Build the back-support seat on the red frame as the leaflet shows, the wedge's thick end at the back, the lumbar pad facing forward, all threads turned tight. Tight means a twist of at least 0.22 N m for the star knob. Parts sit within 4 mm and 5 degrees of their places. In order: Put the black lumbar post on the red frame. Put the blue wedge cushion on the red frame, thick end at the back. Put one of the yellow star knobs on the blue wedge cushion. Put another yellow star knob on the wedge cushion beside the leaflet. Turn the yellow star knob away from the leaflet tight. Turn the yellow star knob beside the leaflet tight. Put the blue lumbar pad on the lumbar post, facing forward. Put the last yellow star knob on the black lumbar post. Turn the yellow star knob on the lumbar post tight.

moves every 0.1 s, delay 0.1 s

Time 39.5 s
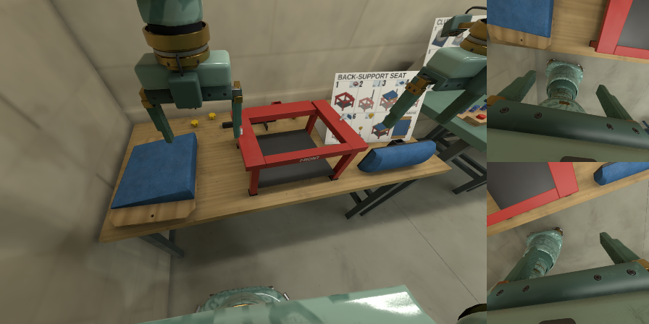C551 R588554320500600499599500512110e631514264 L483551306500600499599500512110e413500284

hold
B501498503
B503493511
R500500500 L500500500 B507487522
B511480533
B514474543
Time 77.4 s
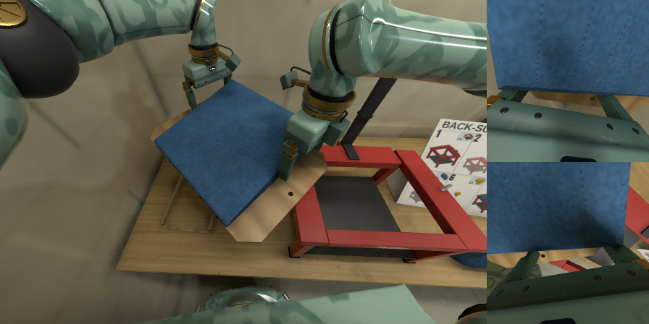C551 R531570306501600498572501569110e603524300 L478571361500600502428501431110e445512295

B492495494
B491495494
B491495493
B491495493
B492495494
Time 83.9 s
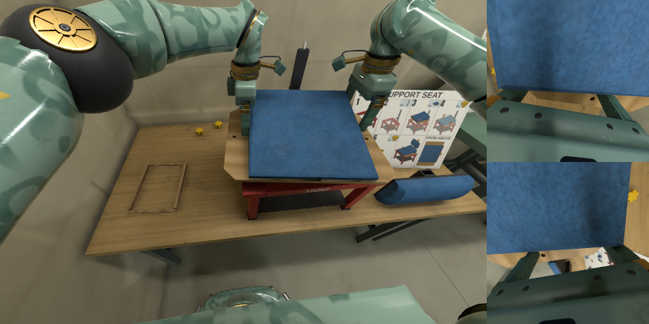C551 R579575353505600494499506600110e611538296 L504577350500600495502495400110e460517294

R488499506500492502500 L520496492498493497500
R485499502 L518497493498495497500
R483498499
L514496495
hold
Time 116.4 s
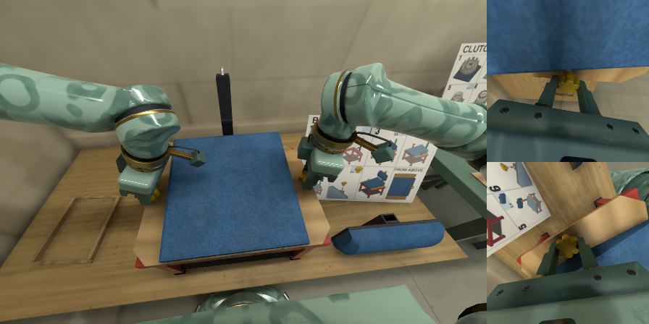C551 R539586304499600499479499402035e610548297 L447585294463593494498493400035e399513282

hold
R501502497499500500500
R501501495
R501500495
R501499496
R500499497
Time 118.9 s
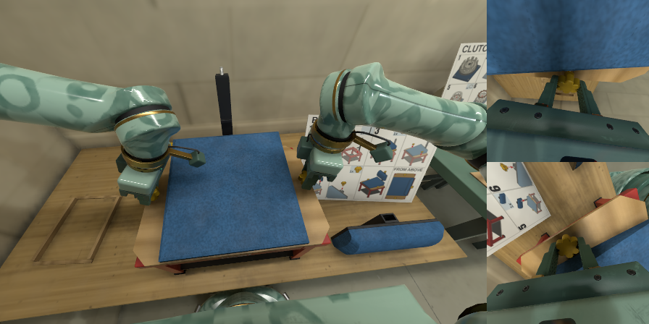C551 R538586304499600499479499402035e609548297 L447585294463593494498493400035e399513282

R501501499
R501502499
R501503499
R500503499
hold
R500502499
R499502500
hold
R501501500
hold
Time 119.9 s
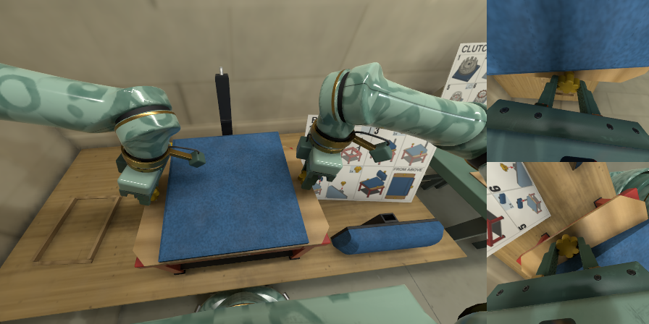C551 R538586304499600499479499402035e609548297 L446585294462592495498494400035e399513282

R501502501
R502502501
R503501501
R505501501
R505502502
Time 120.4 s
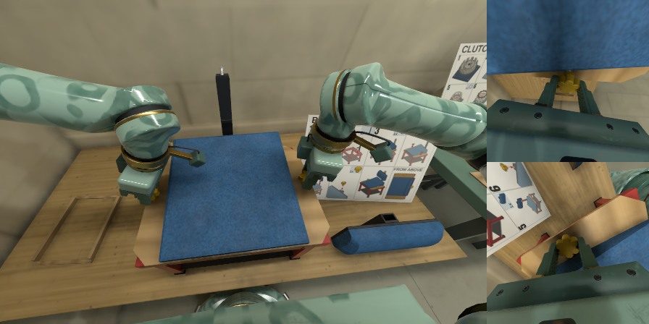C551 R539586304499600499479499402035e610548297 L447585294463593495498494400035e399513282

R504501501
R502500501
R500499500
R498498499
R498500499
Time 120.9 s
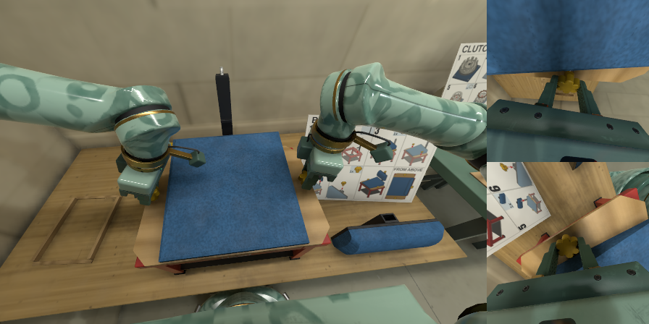C551 R538586304499600499479499402035e609548297 L446585294462593494498493400035e399513282

R498501499
R498502499
hold
R499502499
R500501499
R501500499
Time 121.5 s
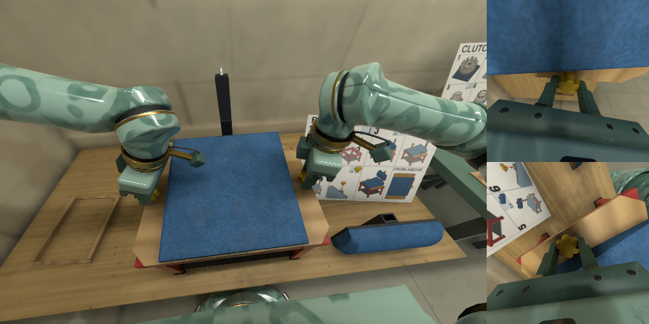C551 R538586304499600499479499402035e609548297 L446585294462592495498493400035e399513282

R502498499
hold
R502499499
R502501499
R502502499
R502503499
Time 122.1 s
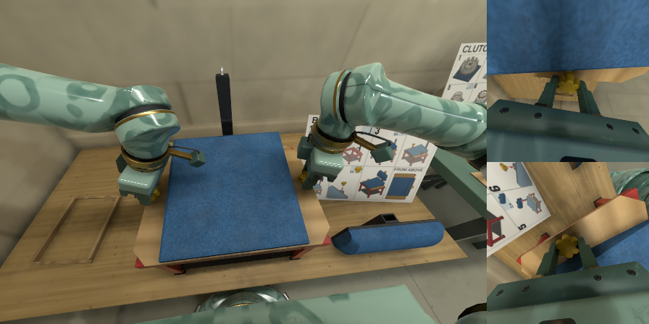C551 R539586304499600499479499402035e610548297 L447585294463593495498493400035e399513282

R501503499
hold
R502502499
R503502498
hold
R503501497
hold
R501499498
R500498499
R499499499
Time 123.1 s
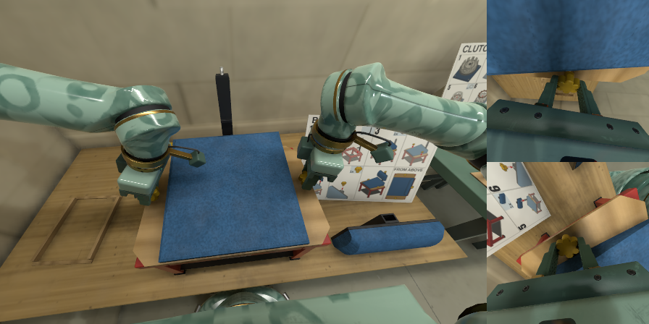C551 R538586304499600499479499402035e609548297 L447585294463593494498493400035e399513282

R499500499
R499501499
R499502499
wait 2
R500502500
R501502500
hold
R501501499
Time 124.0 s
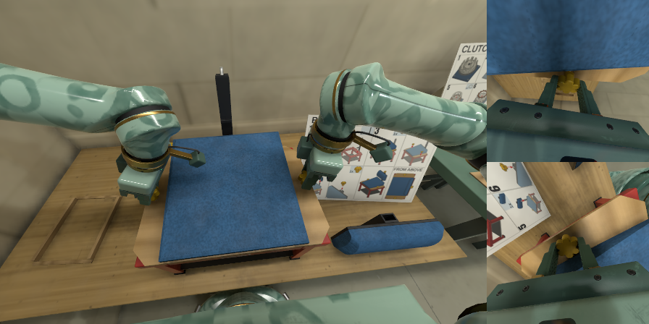C551 R538586304499600499479499402035e609548297 L447585294463593495498493400035e399513282

hold
R501502498
R501502497
R500502496
R501501495
R500502494
hold
R499501495
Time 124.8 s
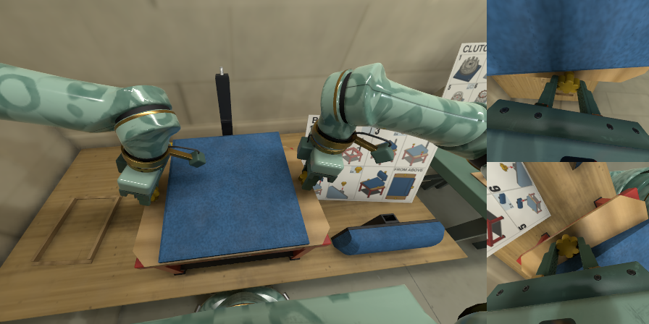C551 R538586304499600499479499402035e609547296 L447585294463593494498493400035e399513282

R499502497
R499502499
R499501501
R500501502
R500502502
R501502502
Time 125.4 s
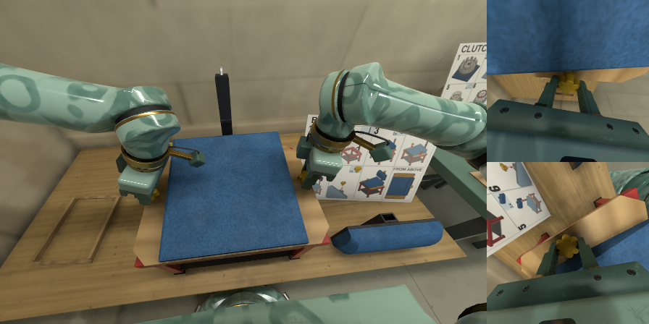C551 R538586305499600499479499402035e609548297 L446585294462593495498494400035e399513283

R501502501
R501501500
hold
R500502501
R499502500
R499502499
R498501499
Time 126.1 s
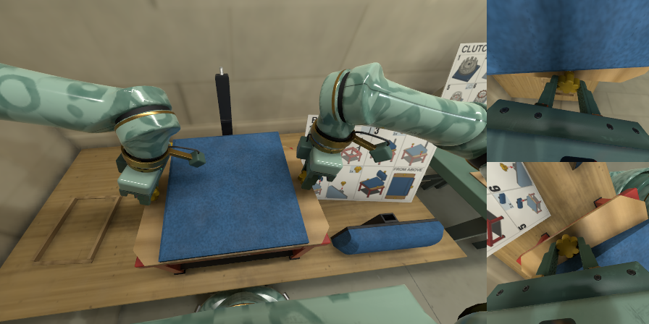C551 R538586304499600499479499402035e609547297 L446585294462592495498493400035e399513282

R497501499
R495502499
R495501498
R496501498
hold
hold
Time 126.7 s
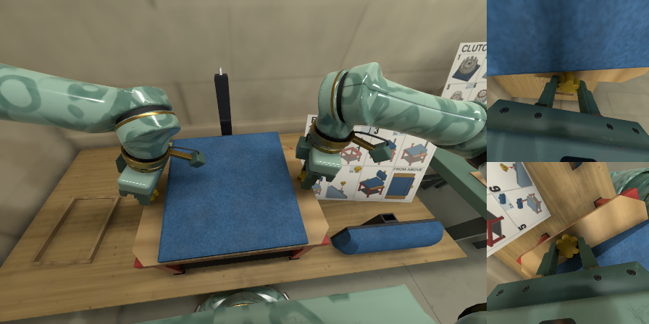C551 R538586304499600499479499402035e608547297 L446585294462592494498493400035e399512282

L499499500504500503500
R496500498500500501513 L498498501507500506513
L498498501505500505500
hold
hold
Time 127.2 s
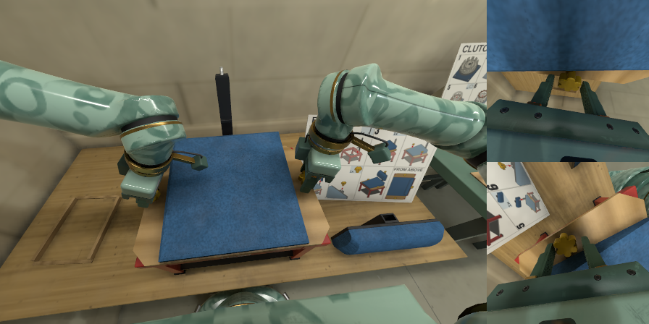C551 R537587304499600499479499402048e609548297 L446585294456590500499500400048e402511284

R501499500500499500500 L501500499500500498500
R501499500500494499500 L501501499500500489500
R500499499501489499500 L501501500500500478500
R499499499501491499500 L501500499499500471500
R499500499500497499460 L501499499499500471460
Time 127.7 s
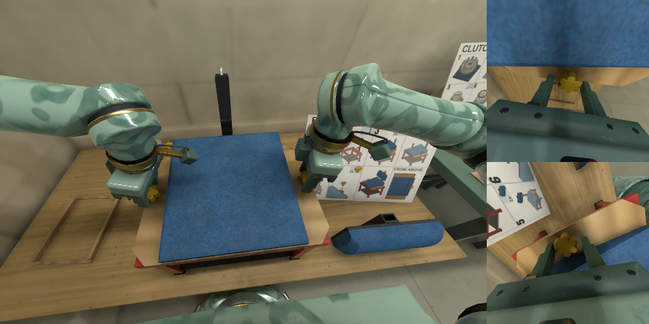C551 R537586304500600500490500400048e608548298 L447585294484599500498500400048e387518274

R500500499500500500460 L501499500500500481460
R501500500500500500460 L501500500500500493460
R501500497499500500490 L501500501501500499490
R501500498499500500490 L501500501501500500490
R501500498499500500490 L501500501501500500490
hold
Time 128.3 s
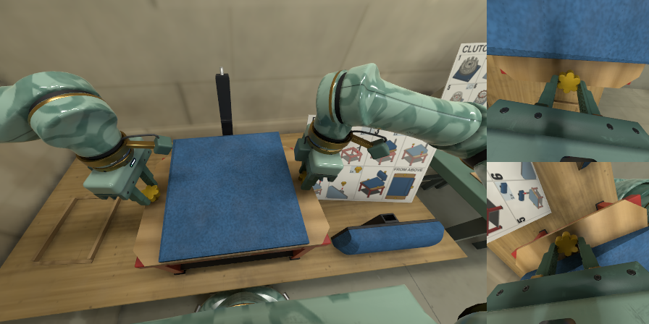C551 R537586304500600500491500400036e608548298 L447585294500600500498500400035e380523267

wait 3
R501501497 L501501501
R501502497499504500500 L501502501500503500500
R501502497499522500500 L501503501501522500500
R501502497500541500500 L501503501501541500500
R501502497500549500500 L501503500501550500500e502493500
R500502496500551501500 L501503500501552500500
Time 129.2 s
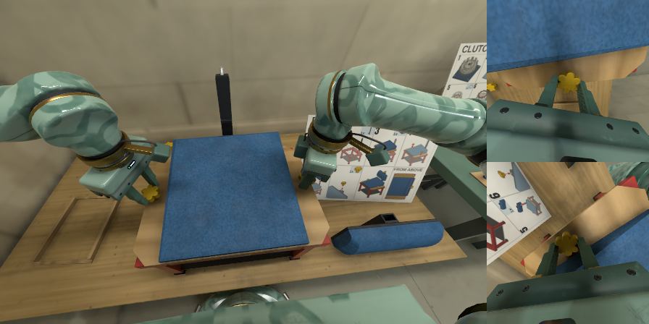C551 R537587305500600500451500413036e609543298 L447585294501600499458500409035e380521267

R500502495500551501500 L501503499501552500500
R499502494499552500500 L501503499501552500500
R499502494499551500500 L500503498501552500500
R498502493499551501500e500493500 L500503498502553500500e501493499
R497502493499552501500e500491500 L499503498502553500500
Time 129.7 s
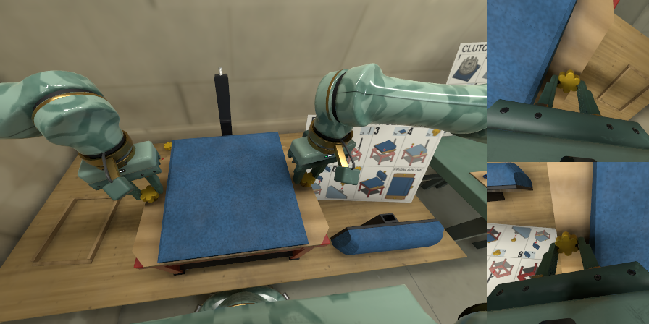C551 R538587305500600501402500480036e609537297 L447585295500600499403500474035e380519267

R496502493499551501500 L498503497501552500500
R495502494499550501500 L498503497501551500500
R494502494499551502500 L497503497501552500500
R494502494499551502500 L496503498501552500500
R493502495499552502500 L496502498501552501500
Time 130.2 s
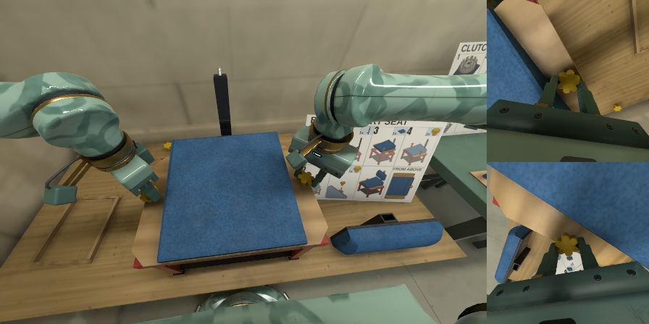C551 R538587305501600500435501576036e609529297 L447585295501600500432501574035e380515266

R492502495500552502500 L495502499501552501500e502493499
R492502496500551503500 L495503499501552501500e502492499
R491501497501551503500 L494503500501552501500e504492500
R491501498501551502500 L494503501502552501500
R491501499501552502500 L494503501502552501500
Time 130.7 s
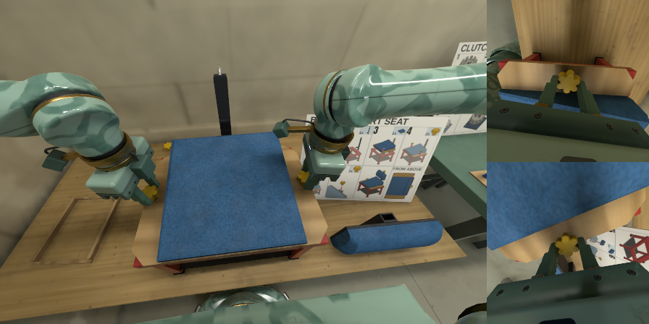C551 R538587304502600499525500597036e608522297 L447585294501600499524501597035e382511266

R491501499501551502500 L494503502502552501500
R492501500502551502500 L495503503502552500500
R492501501502552502500 L495503503503552500500
R492501501502551502500 L495502504503552500500
R493501502502551502500 L496502504502552499500
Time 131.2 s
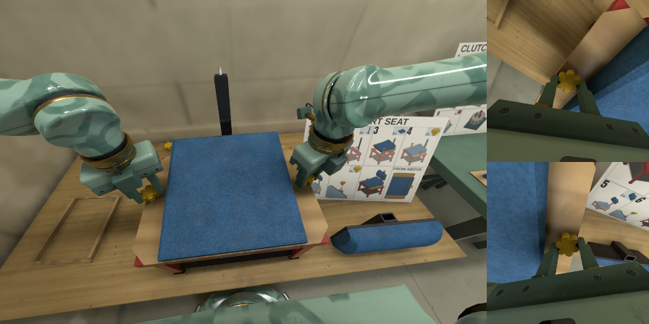C551 R538587304501600498594499534036e607515296 L447585294500600498594500534035e383509266

R493501502502551501500 L497502505502552499500e502495499
R494501502502547501500 L497502505502548499500e502493498
R495501502502530501500 L498502505502531499500
R495501502501511501500
hold
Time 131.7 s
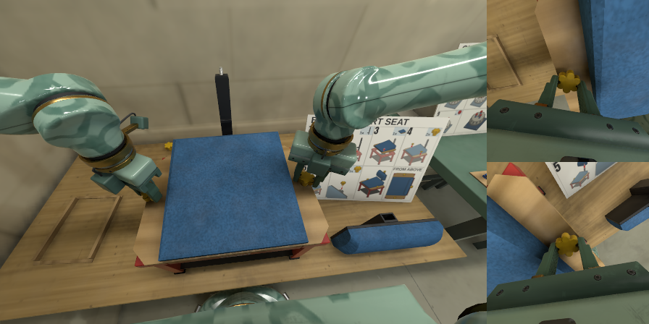C551 R538587304501600499592499462036e606510295 L447585294499600498592500460035e385506266

R496501502
R499500501500500500500 L499501501500500500500
hold
hold
hold
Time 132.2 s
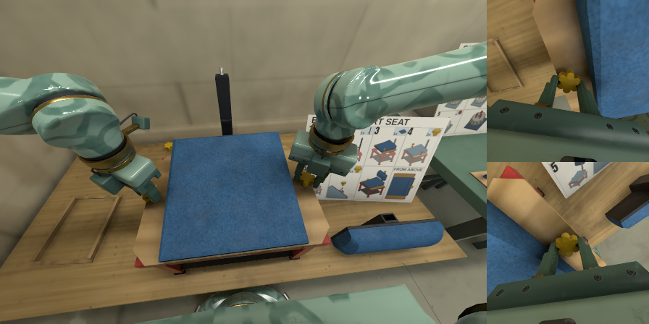C551 R538587303501600498592499461035e607510294 L447585293499600498592500460035e385506266

R500500500 L500500500
hold
hold
hold
R500500500500500500512 L500500500500500500512
hold
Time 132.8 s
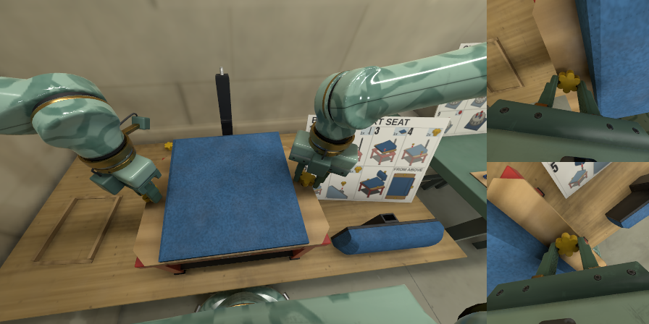C551 R538587303501600498592499461035e607510294 L447585293499600498592500460038e385506266

hold
R499500500501486500500 L500500501501486499500
R497500501501464500500 L500501503502465499500
R497500501500451500500 L499502503501452499500
R499501500500448500500 L499501501500448499500
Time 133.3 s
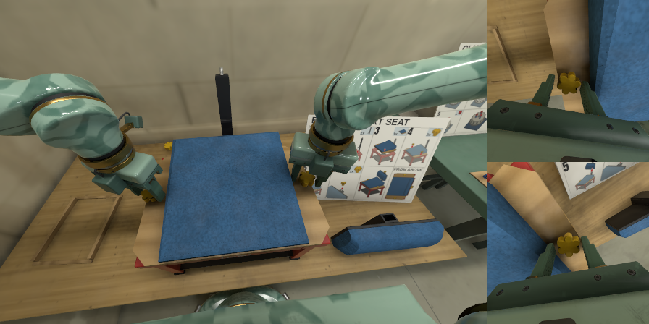C551 R538587304500600499600500496048e607514295 L447586294500600500600500494047e384508266

R500500500500448500500 L500500500499447500500
R499500500500448500500 L500500499499448500500e500501501
R499500500500448500500 L500500500500448500500
R500500499500448499500 L500499500500448499500
R500500499499447499500 L500499499500447499500
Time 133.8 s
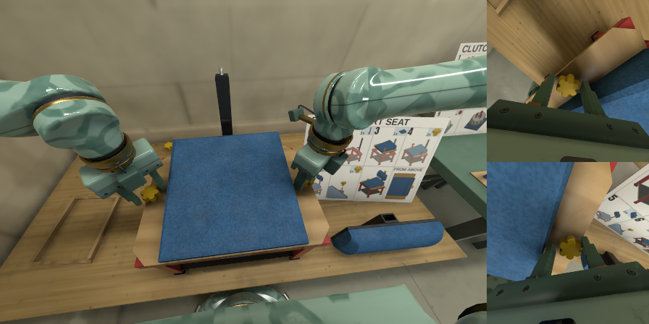C551 R537587304500600500557500582048e609521296 L447586294500600500558500581047e383510266

R500500499499448500500 L500500499499448500500
R500500500500448500500 L500500500499448500500
R500500500500448500500 L500500500500448500500e498504500
R500500499500448499500 L500500499500448500500
R500500499500448499500 L500500499500447499500
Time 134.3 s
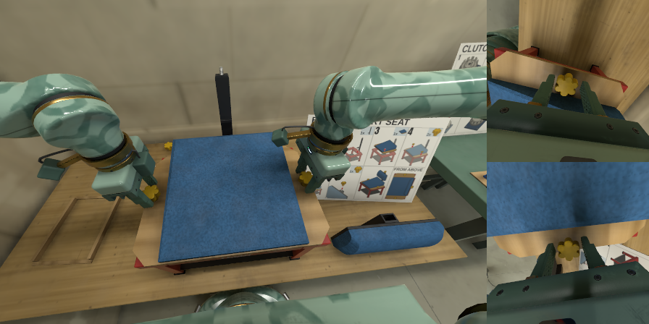C551 R537587304500600499461501592047e610528297 L447585294500600500462500593047e382513266

R500500500500448500500 L500499500500448499500
R500500500500447500500 L500499499499448500500e499504501
R501500500500447500500 L500500500499447500500
R500500499500448500500 L500500500500448500500
R500499499500448499500 L500500499500448500500e498504501
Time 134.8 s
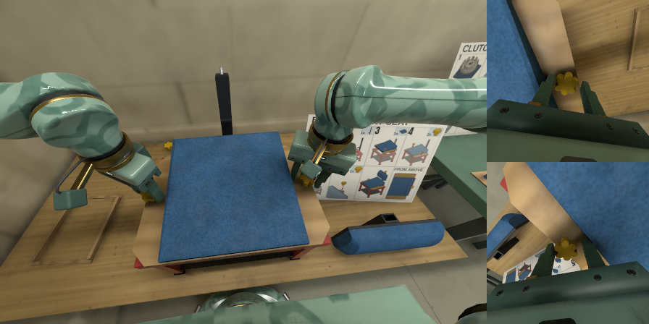C551 R537587304500600499401500516047e610535297 L447585294501600500402501518047e381517266

R500499500500448499500 L500500499500447500500
R499500500500448500500 L500499500499448500500
R499500500500448500500 L500500500499447499500
R499500500500447500500 L499500500500447499500e498506499
R499500499499447500500 L499500499500448500500
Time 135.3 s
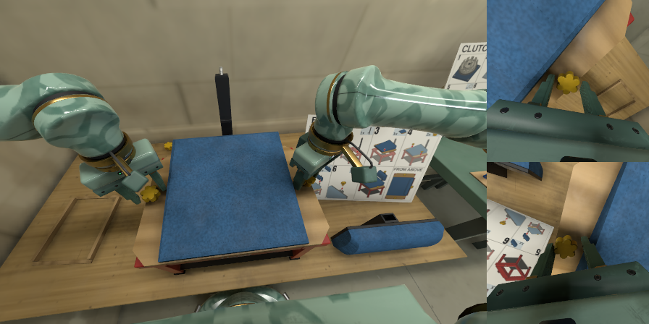C551 R537587304500600500433500426047e609543298 L447585294501600500433500426047e380521266

R500500499499448499500 L500499499499448500500
R501500500500448499500e495517500 L501499500499447500500
R500500500500461500500 L500500500500461500500
R500500499500483500500 L500500499500483500500
hold
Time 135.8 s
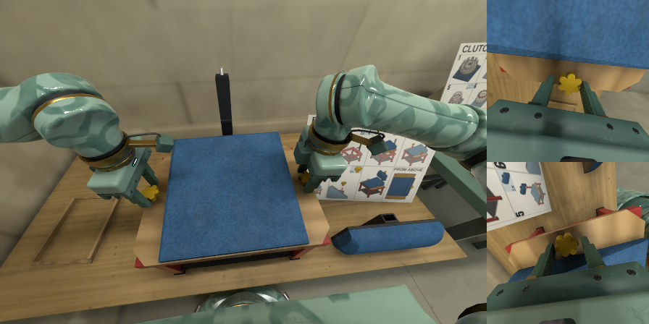C551 R537587304500600499512499401047e607550298 L447586294500600500510500401047e380524267

R500499499500501500460 L500499500500500500460
R500499499500501500460 L500499500500501500460
R500500500500500500460 L500499502501501500465
R500500499500500500490
R500500499500501500490
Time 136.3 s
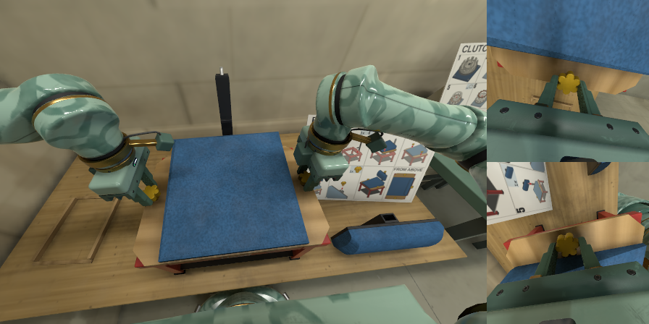C551 R537587304500600500512500401039e607550298 L447585294500600499511499401035e380524267

R500500499500515500490 L500499501501514500500
R500500499500537501500 L500500501501536500500
R500500498500550501500 L500500501501550500500
R500500497500554501500 L500500501501554500500e501491499
R500500497500555501500 L500500500502554500500
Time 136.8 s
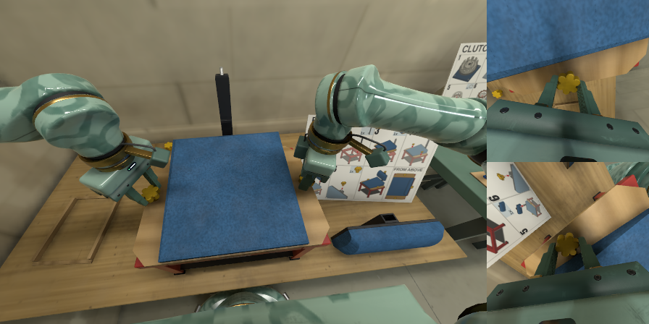C551 R537587305500600500448500415039e609544297 L447586294500600499447499415035e380521267

R499500496500555500500 L500499500502554500500
R499500495500556500500 L500499499502554500500
R498500495500555501500 L499499499502553499500e500492498
R498500494500555501500 L499499499502553499500
R497500494499555501500 L499500499502553499500
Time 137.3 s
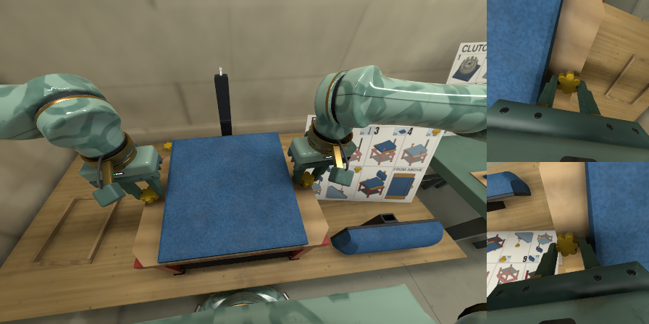C551 R538587305500600501400500492039e609537297 L447586294500600499400500491035e381518267

R496500494499555501500 L498500499502553499500
R495499494499555502500 L498500499501553499500
R494499494499555502500 L497500499501553499500e501492497
R493499495500555502500 L497500499501554499500
R493499495500555502500 L497500499501554499500
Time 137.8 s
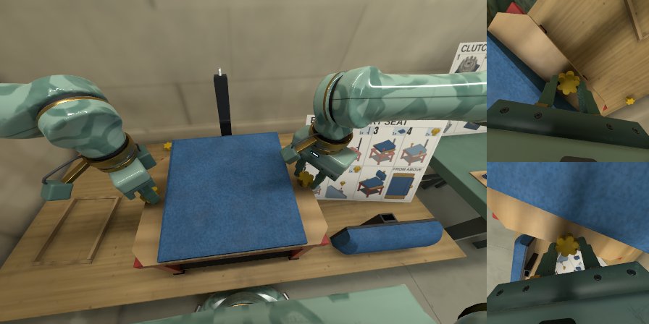C551 R538587305502600500451501587039e609527297 L447586294500600499449501586035e381513267

R492499496500555503500 L496500500501553499500
R492499497501555503500 L496500500501554499500
R492499498501555502500 L496499501501553499500
R492499498501555502500 L496499501501553499500
R492499499501555502500 L496499501501553499500e501494497
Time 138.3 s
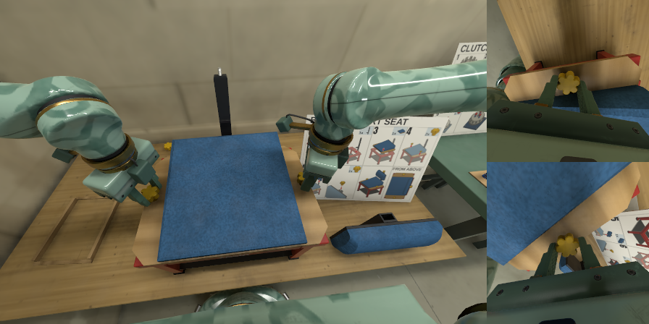C551 R538588304501600499551500586039e608520296 L447586294500600499547501588035e382511267

R492499500501555502500 L496499502501553499500e502492497
R492499501502555502500 L496500502501554499500
R493499501502555501500 L496500503501553499500
R493499502501555501500 L497500503501553499500
R494499502501555501500 L497500503501553499500
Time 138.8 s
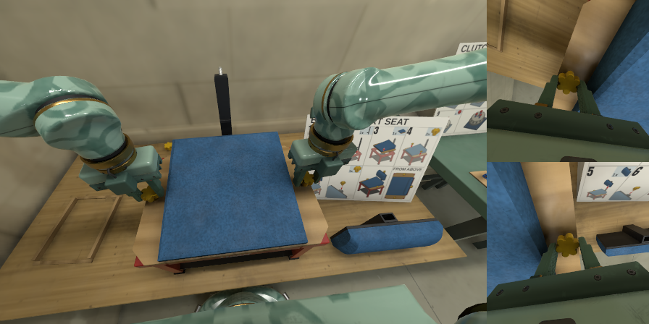C551 R538588304501600498600499500039e607513295 L447586294500600499600500507035e384508266

R495499502502555501500 L498500503501554499500
R495499502502541501500e496491499 L498500503501540499500
R496499502501518501500 L499499503501517499500
hold
hold
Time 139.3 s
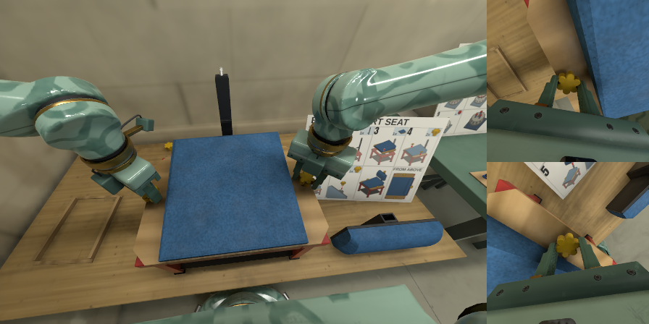C551 R538588304501600499584499446039e605509295 L447586294500600499588500452035e384507266

R499500500500500500500 L499500500500500500500
hold
hold
hold
L500500500500500500500
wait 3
R500500500500500500510 L500500500500500500512
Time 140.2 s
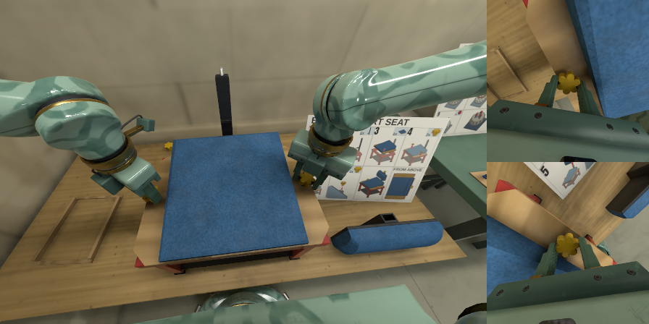C551 R538588304501600499584499446039e606509294 L447586294499600499587500451035e385507266

R500500500500500500509
L500500500500499500500
R499499500501484501500 L500499500501482499500
R498498501501463501500 L500499502501461499500
R498499500500451500500 L499499502500450499500
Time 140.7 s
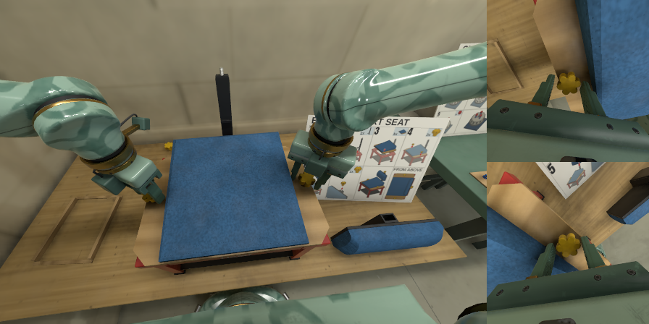C551 R538588304500600500592500462048e606510294 L447586294500600500595500469047e384507266

R499500500500448499500 L499500501499448499500
R500500500500447499500 L500500500499447500500e499503501
R500499500500447500500 L500500499500447500500
R500499500500448500500 L500499499500447500500
R500500499500448499500 L500500499500447499500
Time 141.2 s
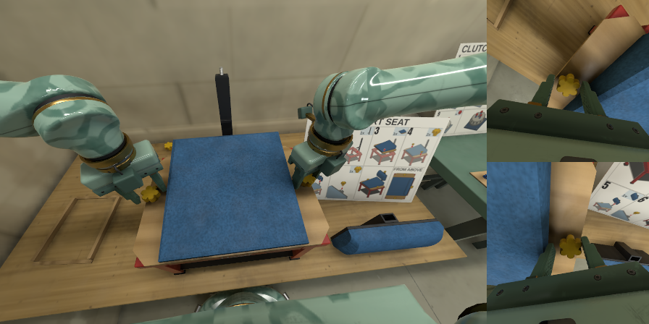C551 R537587304500600500576500565048e609519296 L447586294500600500571500571047e383511266

R500500499500447499500 L500500500500448499500
R500500499499447499500 L500500500499448500500e499503501
R500500500499448500500 L500500500499448500500
R500500500500448500500 L500499500500447500500
R500500499500447500500 L500499499500447500500
